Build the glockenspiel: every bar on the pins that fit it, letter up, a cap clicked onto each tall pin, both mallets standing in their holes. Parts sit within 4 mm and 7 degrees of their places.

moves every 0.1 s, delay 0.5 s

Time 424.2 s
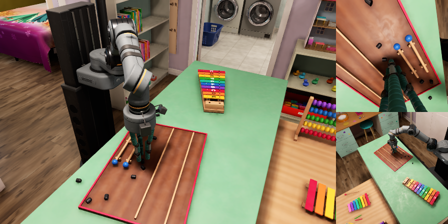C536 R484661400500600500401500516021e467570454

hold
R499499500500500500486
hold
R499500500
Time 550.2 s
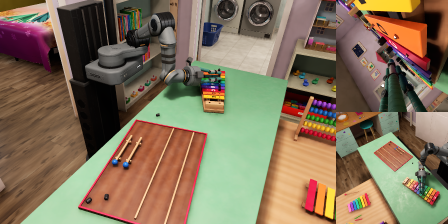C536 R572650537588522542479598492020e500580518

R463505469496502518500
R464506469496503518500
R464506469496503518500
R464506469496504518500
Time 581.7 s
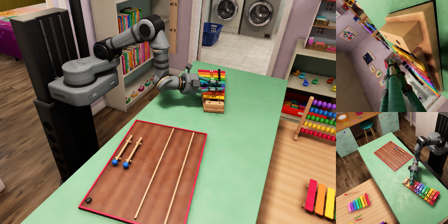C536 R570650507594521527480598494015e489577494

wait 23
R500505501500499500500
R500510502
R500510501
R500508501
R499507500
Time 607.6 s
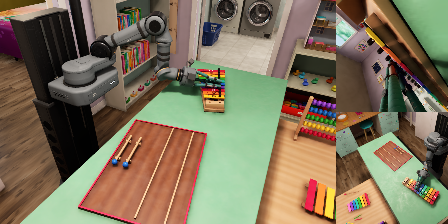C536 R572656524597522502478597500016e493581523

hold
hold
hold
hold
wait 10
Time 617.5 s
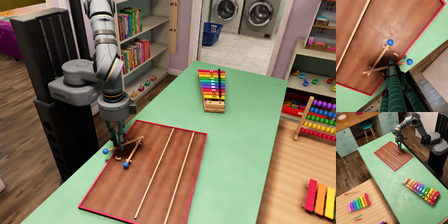C536 R463657411500600501444501417014e450549455

R500500500500555500500
R507498505502544500500
R518494513506524498500
R529491520510511497500
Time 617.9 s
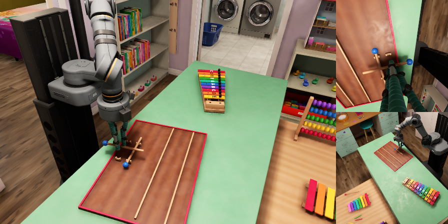C536 R463657410500600501401500485014e451550456

R536490525514508496500
R540490528517508495500
R541490528518508494500
R541491528518508495500e513513486
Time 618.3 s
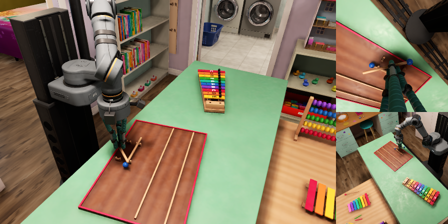C536 R464657411501600502418500557014e451551457

R541490529518508495500
R542490530519507496500
R541490529519507497500
R541491528519508497500
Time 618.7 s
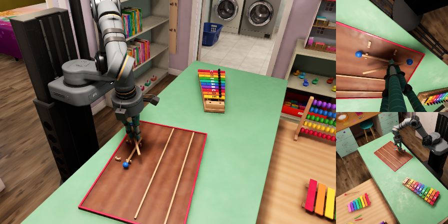C536 R478652421507598519427492568014e455552455

R541491529518508497500
R541491529518507498500
R540491529519506499500
R540491528519506499500
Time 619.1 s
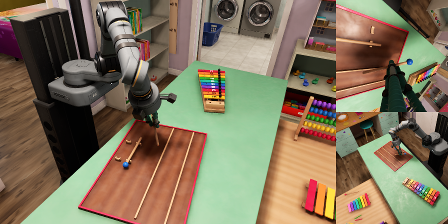C536 R496648434516589543434477572014e461557449

R541491528519506499500
R541491529519506499500
R541491530519505500500
R541491530520505500500
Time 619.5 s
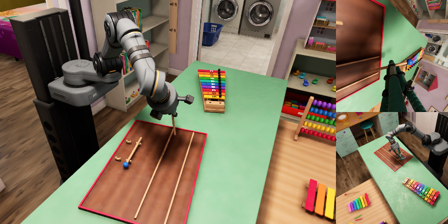C536 R514644446523574563441459570014e469564444

R541491529520505500500
R541491529519504501500
R541491529519503501500
R540492529519503501500
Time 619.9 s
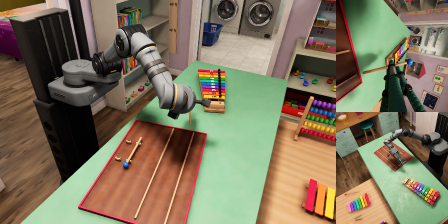C536 R531640458529553579447440560014e478573440

R539493528519503501500
R532497523516502501500
R521504514511502501500
R511506505506502500500
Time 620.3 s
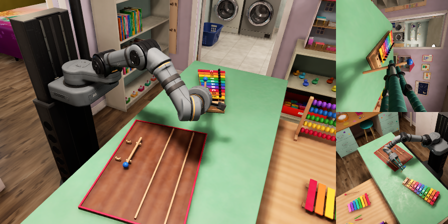C536 R549635470533529590451424543014e488585440

R504503501
R501501501500501500500
hold
hold
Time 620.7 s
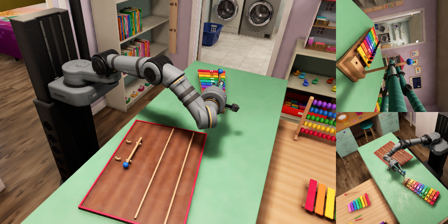C536 R565632482533505594453414522014e498601444

hold
hold
hold
hold
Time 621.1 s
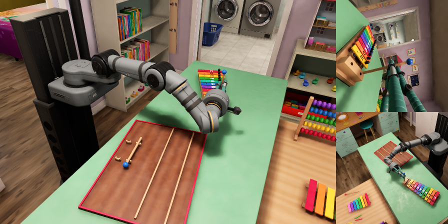C536 R567634484535500594454413518014e500606445

R501501500
R502502500501500500500
R504503500502500499500
R504504500
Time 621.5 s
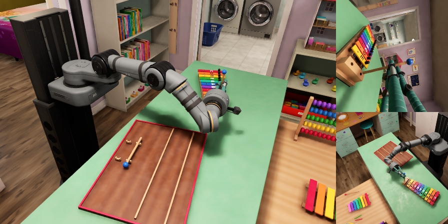C536 R567634484535500593454413518014e500605445

R502505501501501500500
R501505500
R500506500
R500506500
R500506500
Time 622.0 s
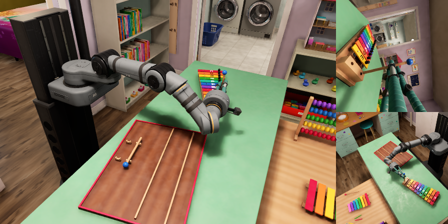C536 R568635484535499594453413517014e500608445

R500506500
R500506500
R500506500
R500506500
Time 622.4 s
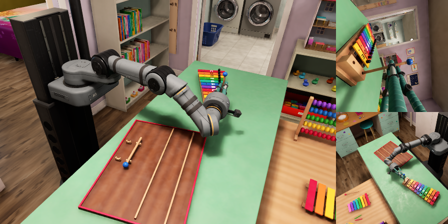C536 R569637484536498593453413516014e500610445

R500505500
R500505500
R500506500
R500506500
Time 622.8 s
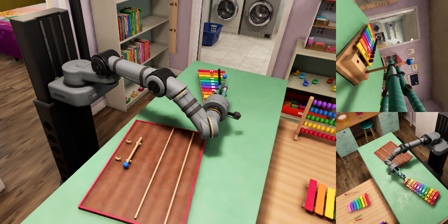C536 R569640484536498593453413516014e500613444

R500504500
hold
hold
R500501500500500500510
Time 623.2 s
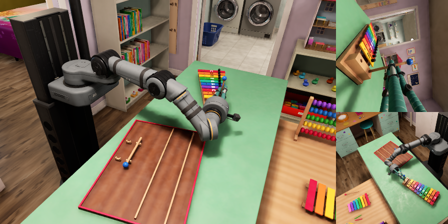C536 R569642484536498593453413516014e500615444

R500501500500500500504
hold
hold
hold
